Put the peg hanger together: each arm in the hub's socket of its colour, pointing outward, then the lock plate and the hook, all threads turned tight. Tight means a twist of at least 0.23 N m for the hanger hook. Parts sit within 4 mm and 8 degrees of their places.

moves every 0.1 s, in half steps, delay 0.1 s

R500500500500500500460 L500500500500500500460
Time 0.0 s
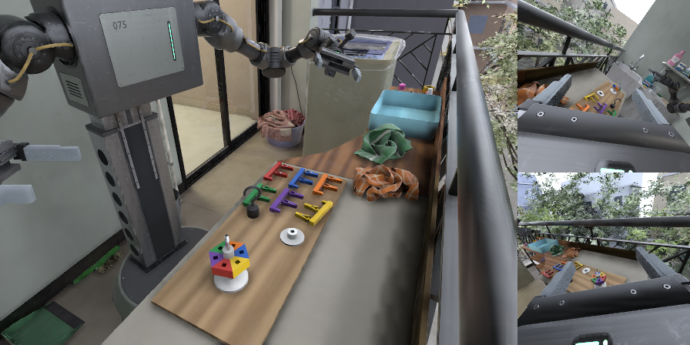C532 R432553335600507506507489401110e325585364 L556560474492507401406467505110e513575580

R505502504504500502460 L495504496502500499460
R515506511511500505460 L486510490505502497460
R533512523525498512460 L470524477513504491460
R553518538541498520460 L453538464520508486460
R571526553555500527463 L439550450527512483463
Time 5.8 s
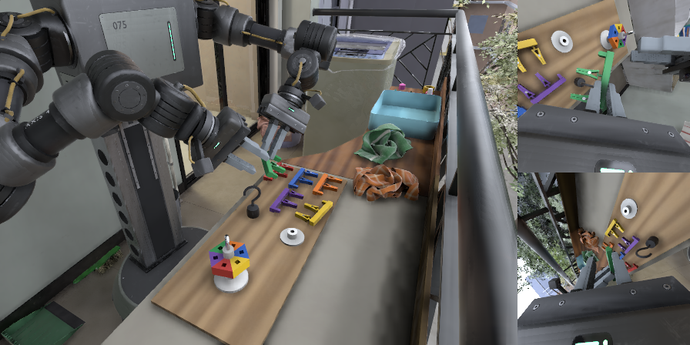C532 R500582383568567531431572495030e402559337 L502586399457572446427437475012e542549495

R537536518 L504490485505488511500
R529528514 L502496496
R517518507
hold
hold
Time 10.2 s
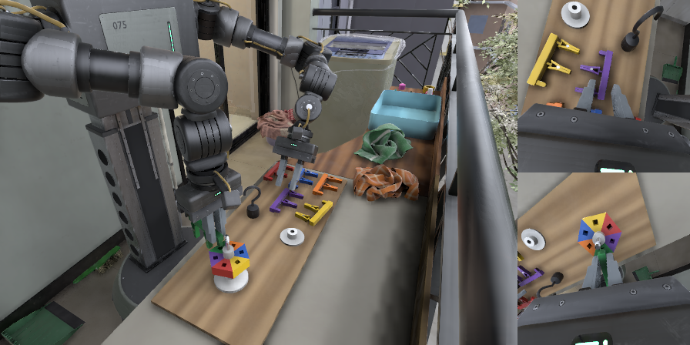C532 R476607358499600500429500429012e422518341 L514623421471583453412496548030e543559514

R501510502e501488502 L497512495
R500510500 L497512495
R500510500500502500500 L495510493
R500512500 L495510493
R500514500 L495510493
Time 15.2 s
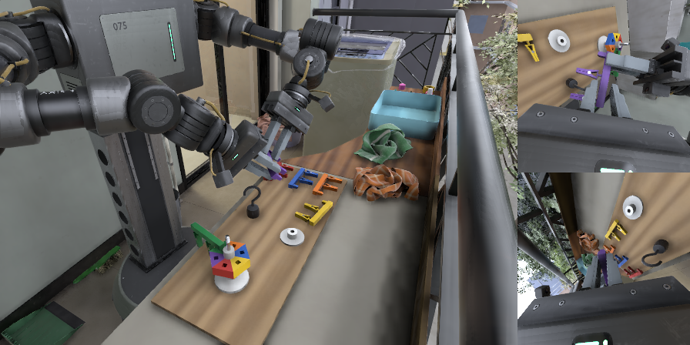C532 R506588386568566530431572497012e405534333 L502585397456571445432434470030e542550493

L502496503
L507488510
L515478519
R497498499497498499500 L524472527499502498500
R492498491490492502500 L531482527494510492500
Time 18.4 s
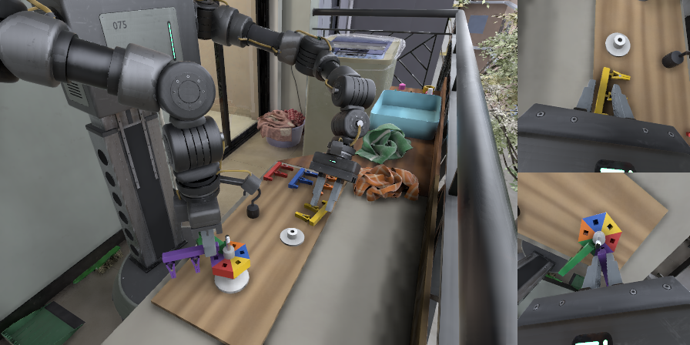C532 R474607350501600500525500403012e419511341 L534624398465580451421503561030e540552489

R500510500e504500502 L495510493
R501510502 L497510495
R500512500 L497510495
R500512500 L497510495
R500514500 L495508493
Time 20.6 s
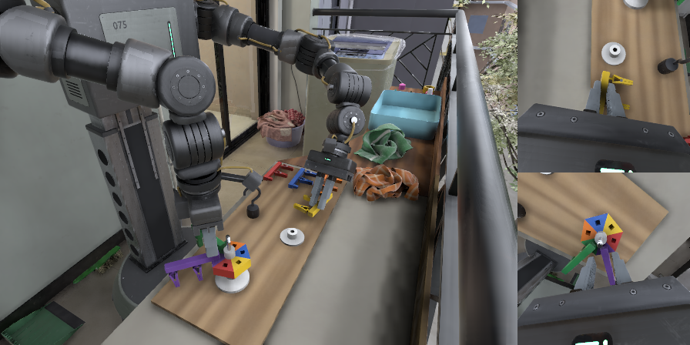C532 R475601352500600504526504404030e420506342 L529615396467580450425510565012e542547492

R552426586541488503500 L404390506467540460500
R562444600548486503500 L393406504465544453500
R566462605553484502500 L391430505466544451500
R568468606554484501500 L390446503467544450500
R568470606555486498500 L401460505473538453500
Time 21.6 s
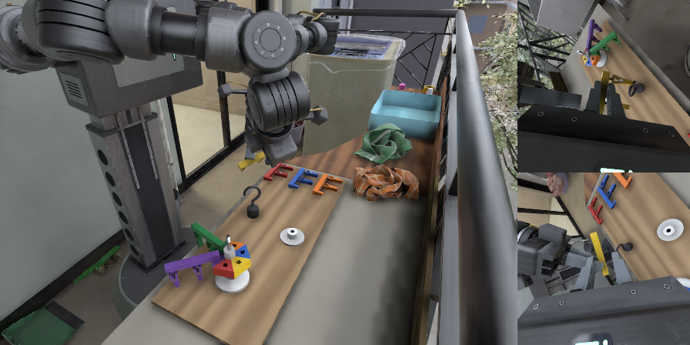C532 R503580397491571570545565439030e445514362 L491587398483571431491568572012e544537492

R502518535
R498516521
R498508511
L500500500
hold
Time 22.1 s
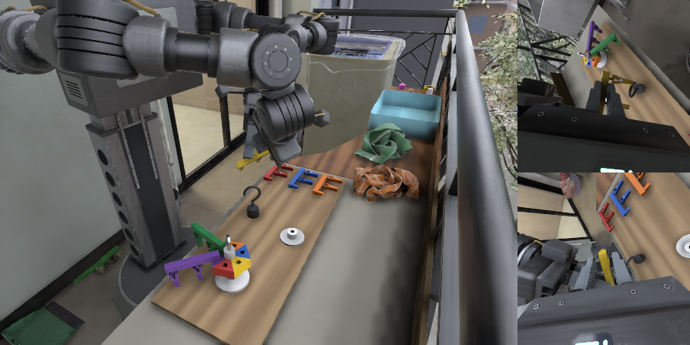C532 R504583403491568573545568442030e445518361 L491587398483570431491568572012e544537492

hold
R501502497
R501502497501502502500
R502504499
R502504499502502503500
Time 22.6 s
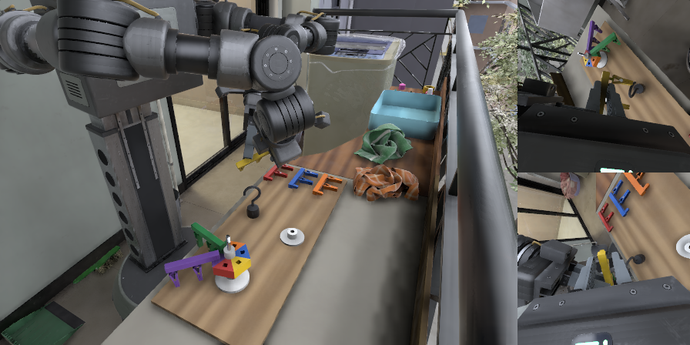C532 R504584403491568573544568442030e445518361 L491587398483570431491568572012e544537492

hold
hold
hold
R499498498500500500470
hold
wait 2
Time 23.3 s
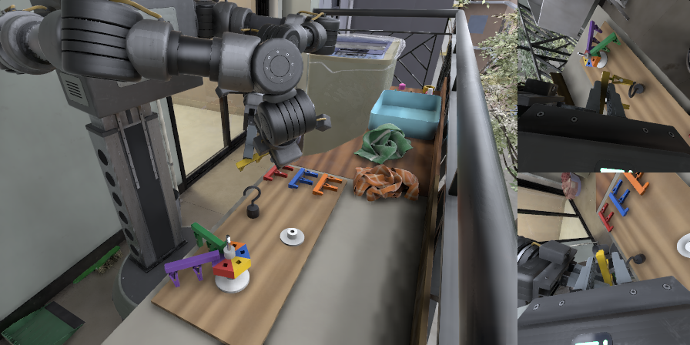C532 R504584403491567574543569442019e446518362 L491587398483571431491568572012e544537492

hold
hold
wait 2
L498498501501500497518
hold
hold
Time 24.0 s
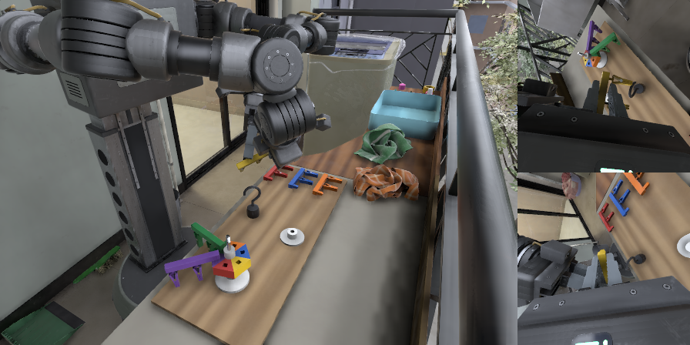C532 R504584403491567574543569442012e446518362 L491587398483571431491568573030e544537492

L500500500500500500500
L501494504
L504486512
R500500500498500501500 L505476525
R500500500498502504500 L509470538501498502500
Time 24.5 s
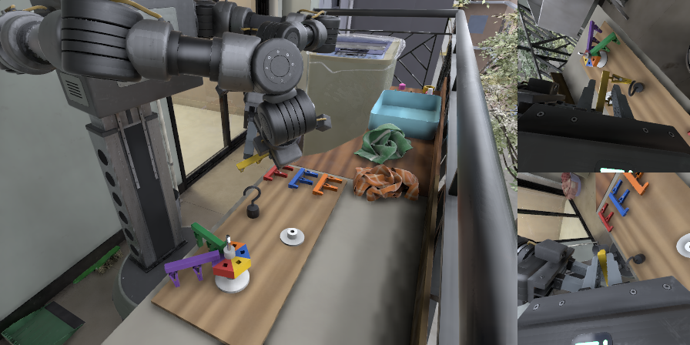C532 R504584403491567574543569442012e446518362 L491584400483571431491568573030e544535494

R498500494495512511500 L513480547505494507500
R495502486490526524500 L518502558509488516500
R491504472484544540500 L522530570514480524500
R489504464478558556500e497490495 L529552584520472532500
R488504458474570564500e491482494 L533564594523468537500
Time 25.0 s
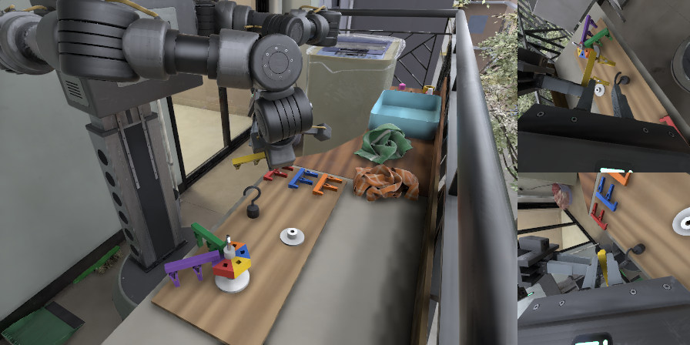C532 R503585399492571570516570431012e445518361 L495585412481573434476562575030e547534504

R488504455472576565500e489474491 L535570600526464538500e509528601
R486506456471580564500e484476487 L535570600526464538500e499524600
R487504453472584561500e485476489 L533572601528462537500
R485504454473586560500e486482487 L535572600528462534500
R485504454474588557500e486478490 L534570598528460534500
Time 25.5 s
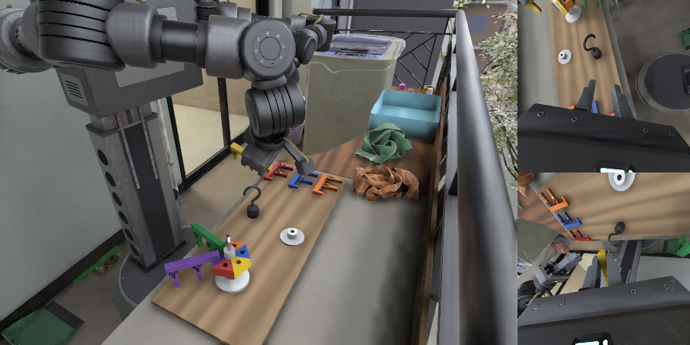C532 R500586388494582557437541434012e442514359 L504602436476580444439532572030e548541528

R487504453474590554500e485480489 L533572594529462531500
R487504453474590550500e486480490 L529574587528464529500
R487504453474592547500e485484489 L521568568523470523500
R486504451475594544500e485486489 L512554545516478516500
R486506451475598541500e486486490 L505538521510486508500
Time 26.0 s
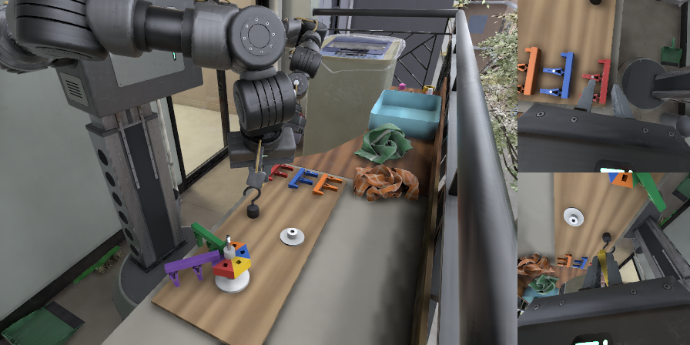C532 R497587376495591542400493504012e438509355 L510620457471584455415499553030e544547547

R487504453476598539500e486488490 L502518506
R487502453477598533500e487484492
R487502453477600530500e486488490 L500500500
R487502453478602528500e482488488
R485504454478602525500e487486492
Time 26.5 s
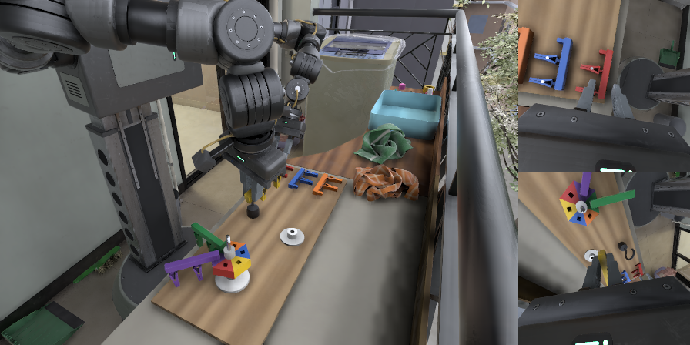C532 R494588365497596527441477577012e435506353 L511622458471585456414497550030e544548547

R487504453478604520500e486490490
R487502453478604518500e487488492
R487504453479604515500e486496490
R487508453479604512500e490498492
R486522456480600506500e490506490
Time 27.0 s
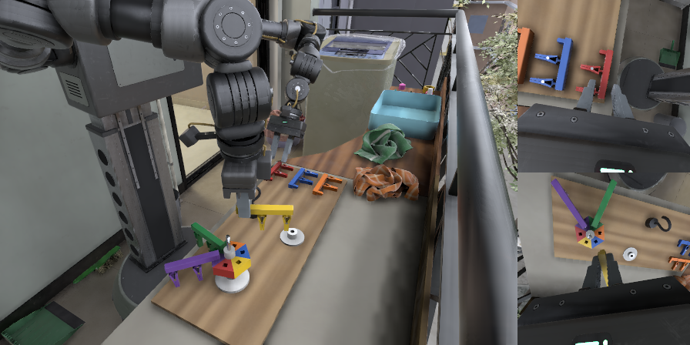C532 R490589353499599510524490597012e431504351 L511622458471585456414497550030e544548547

R489540459482590503500e490522485
R490558468486572500500e497542485
R494572480491548501500e502550489
R496568488496526501500
R499552496
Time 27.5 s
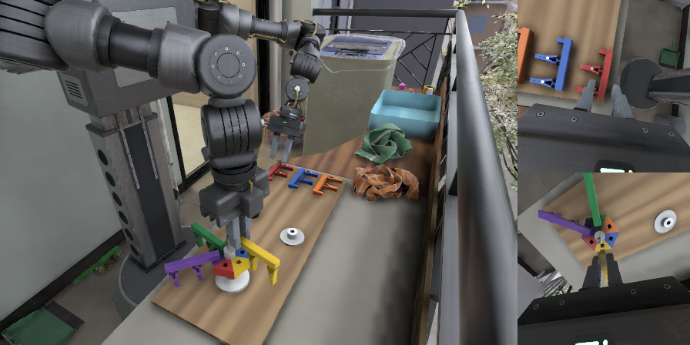C532 R488603346500600500570500571012e431512348 L511622458471585456414497550030e544548547

R500530500499502498500
hold
hold
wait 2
R500500500 L499502498
R499502498 L496506498
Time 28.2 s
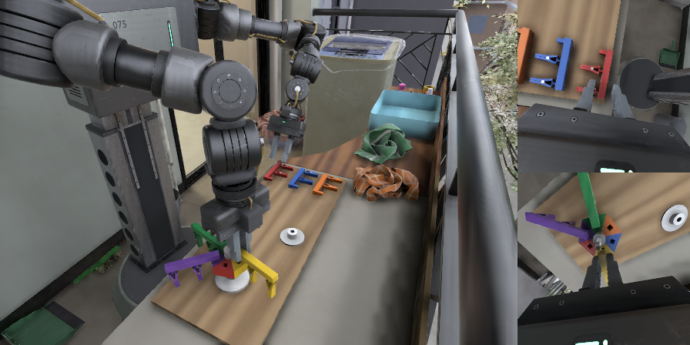C532 R488607346500600500571500571012e431515348 L511622458471585456414497550030e544548547

R499504498 L495510496
R499506498 L495512496
R500510500 L497512495
R500512500 L495510493
R501512502 L495510493
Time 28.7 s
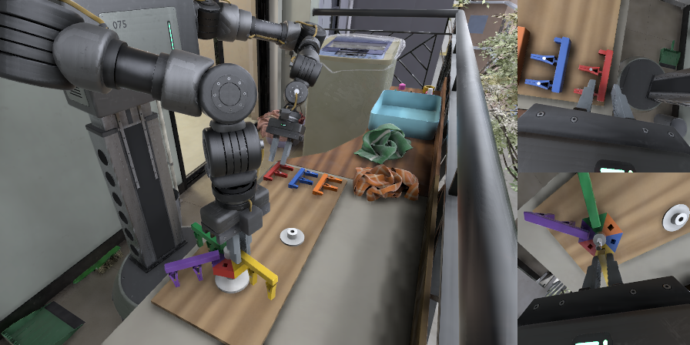C532 R488608346500600500571500571012e431516348 L510625457471585456414497550030e544550545

R500512500 L495510493
R500512500 L497510495
R500512500 L497508495
R500512500 L496508498
R500510500 L496506498
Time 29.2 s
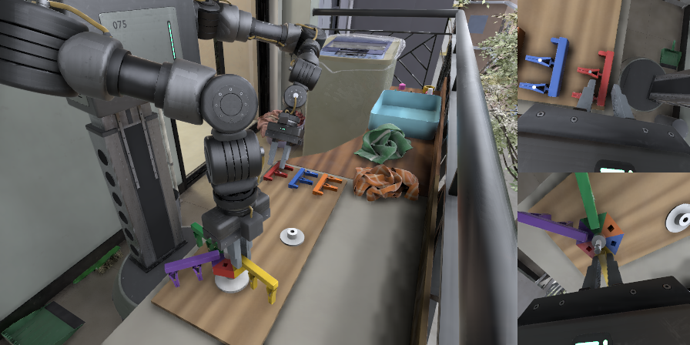C532 R489611346500600500571500571012e432518348 L509627456471585456414497550030e544551544

hold
hold
L500500500
hold
R498500501500500500518 L500500500500500500470
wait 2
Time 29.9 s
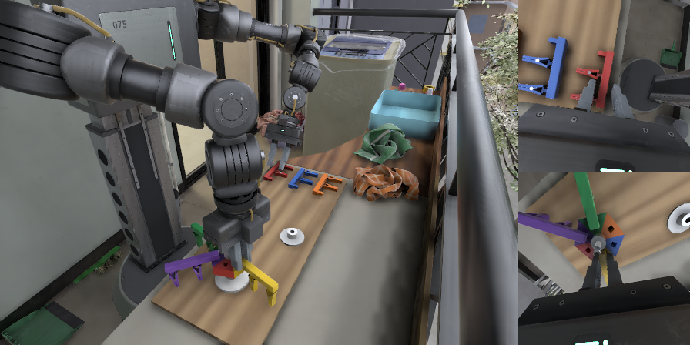C532 R488612346500600499571500571012e432519348 L509628456471585456414497550020e544552544

hold
hold
hold
hold
hold
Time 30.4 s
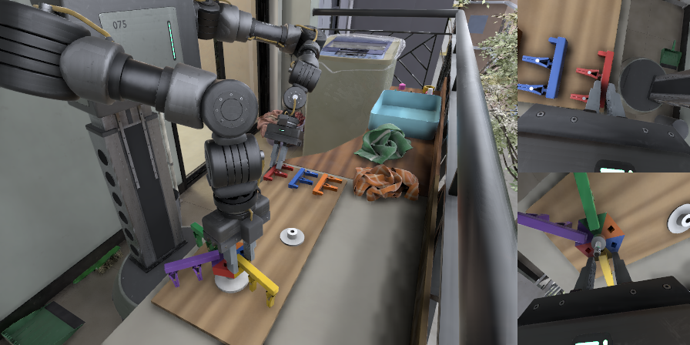C532 R488612346500600500571500571030e432519348 L509628456471585456414497550012e544552544

R500496500 L500496500
R501484502502498499500 L498484494499498503500
R502468503501492497500 L499464484502494506500
R504440512502474492500 L495436465504484512500
R506418523504456485500 L493414441505474518500
R511410534505434479500 L489408418507466527500
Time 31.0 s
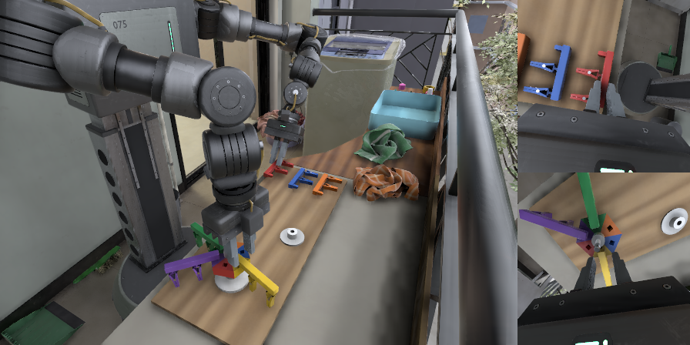C532 R489607347502600500566498575030e430515347 L509622453470584455412493546012e545549542

R513418540503420473500 L486416403508460533500
R515442546500412468500 L486428395511458536500
R515462546496412466500 L488438394512456535500
R516480547492412464500e457488481 L489440393513458537500e502482411
R516484547488414462500 L488442394513458537500e498482413
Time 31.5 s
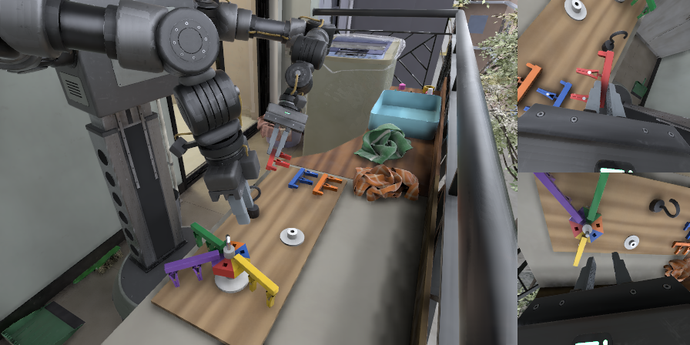C532 R492589358524597510498490600030e416504340 L506601428463579451407464511012e548543519

R515488546483414461500 L489440396512458538500
R515488546479416459500 L487442397513460537500
R515488546476418458500 L489448408512464535500
R515488546474420455500 L491456421512470531500
R515488546470422453500e474510487 L494470446508478522500
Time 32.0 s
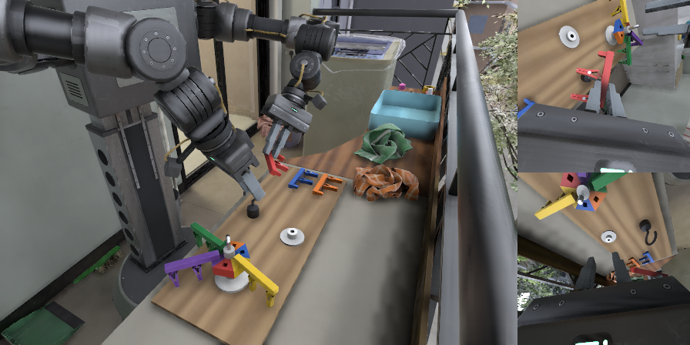C532 R496586369545587519435518574030e408506336 L503588403457572446425438477012e546540500

R513488547464426452500e478510489 L496482469505488511500
R514486549461428451500 L498492487
R513488547461432451500
R517494542465442456500
R519500535469456463500
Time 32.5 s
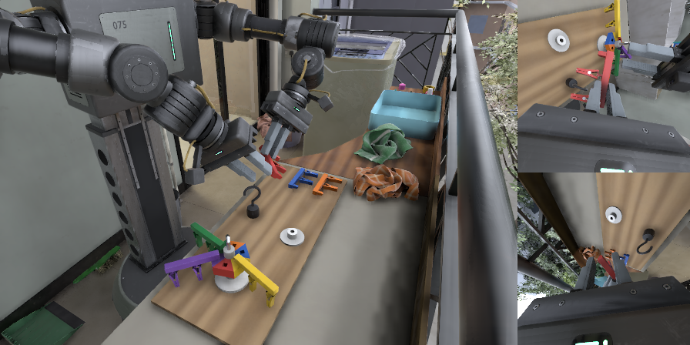C532 R499584380563573528422561516030e404510334 L502584397456571445431434470012e545539496

R524512527478474476500 L501500502
R529520521488486486500
R525522515
R518516509
hold
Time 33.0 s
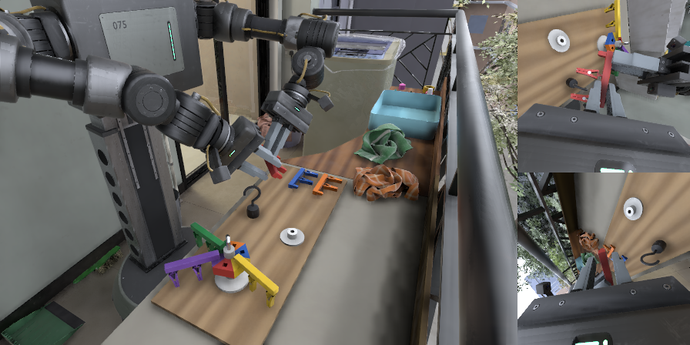C532 R505587386568566530432573494030e409516335 L502585397456571445431434470012e545539496

R503502501
hold
hold
hold
R498500501500500500470
hold
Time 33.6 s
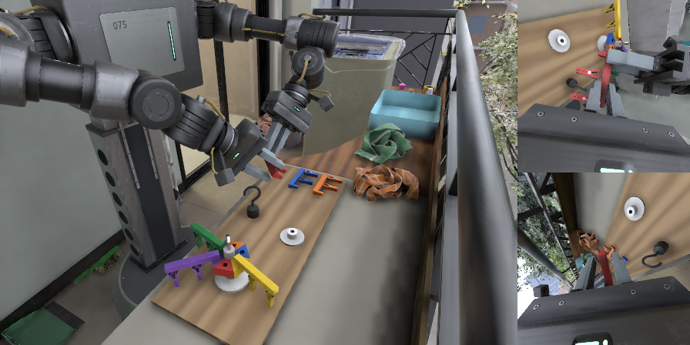C532 R506588386568566530432573494030e409516335 L502585397456571445431434470012e545539496

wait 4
R500500500
hold
hold
L500500500500500500518
hold
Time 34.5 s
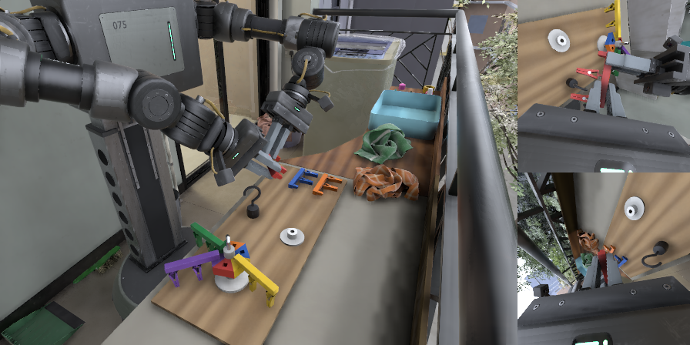C532 R506588386569566530432573494012e409516335 L502585397456571445431434470012e545539496

hold
hold
hold
hold
L502494503
L507488510
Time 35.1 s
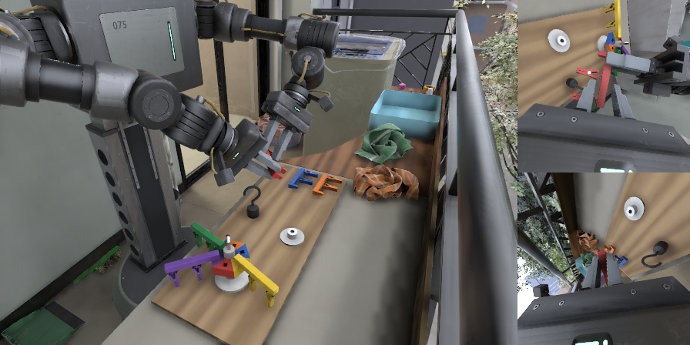C532 R506588386568566530432573494012e409516335 L502585397456571445431434470030e545539496

R500498500 L515478519
R499496498497498499500 L521470527
R495482493490492500500 L525476536498504497500
R490462485478480500500e496444508 L526498545495512489500
R485448474461466500500 L530526557491520480500
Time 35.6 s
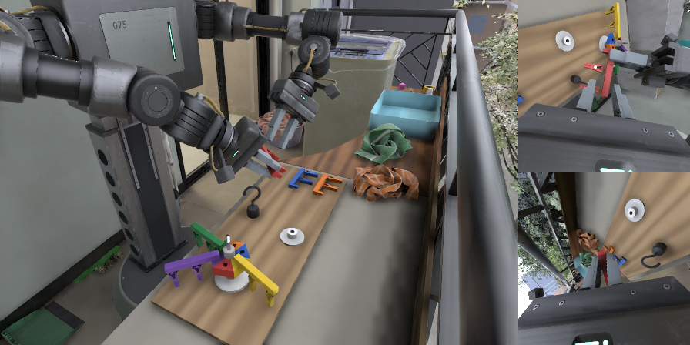C532 R505585384567568530432572486012e409512335 L507580404456571445429436473030e547536503

R481446465447450500500 L533552569487528470500
R473460458438438502500 L539568580485534464500
R471480452436430503500 L542574585485540461500
R470496450440428505500 L542574585488540462500
R469506448441424507500e508460519 L544576584488542462500
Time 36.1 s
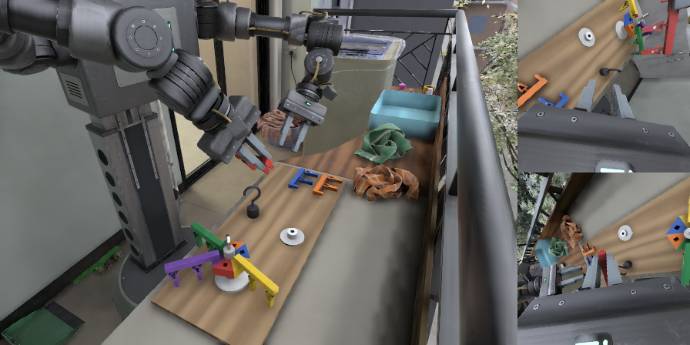C532 R499577374552582524456550426012e408495340 L517595423462577449410457502030e549539520

R470510450444422507500e510474515 L541576584488542462500
R470510450447418508500e512486511 L542578585488542462500
R469510451451416510500e517486515 L539576580489542464500
R469510451455414512500e519490514 L536578573492540467500
R470510450460414513500e521498512 L527570557493534473500
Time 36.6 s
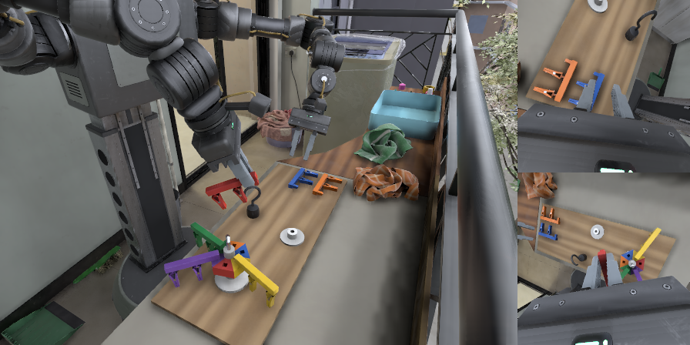C532 R492579362533593515516510402012e411490343 L526613442469583453408487537030e547543535

R470512450464412515500e524500513 L517560539496524481500
R469522448467410516500e530508511 L509540520496514488500
R467538450469410519500e536520509 L503520508
R469560451475410520500e539540504 L500506500
R470580453479414519500e543558502
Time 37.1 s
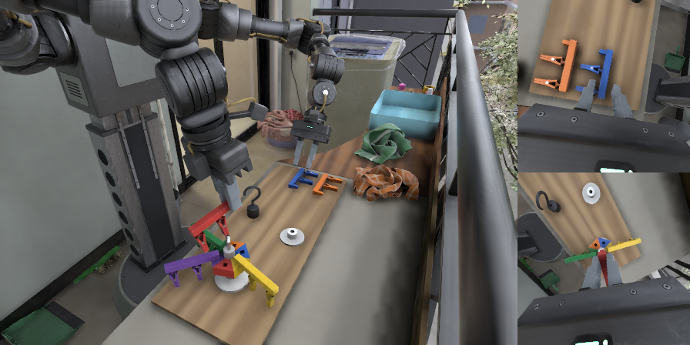C532 R484586350512599505578494438012e418494345 L528622448472584454412497548030e546546539

R477590460485426517500e541560503
R481592469490446514500
R489576484494466509500
R493554493
R499530498498494501500
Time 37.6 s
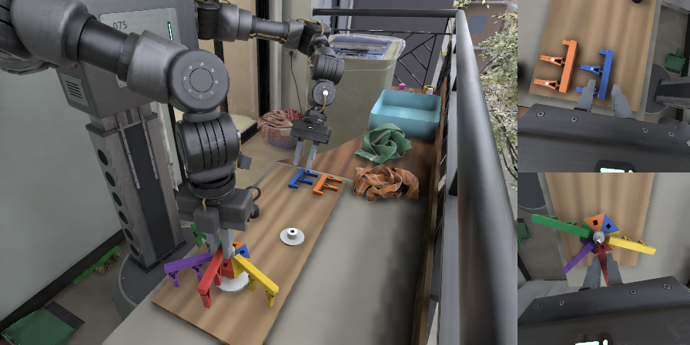C532 R480604344500600501596500474012e425504346 L528622447472584454412497548030e546546538

hold
hold
hold
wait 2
R498500501 L500502500
R498502501 L497506499
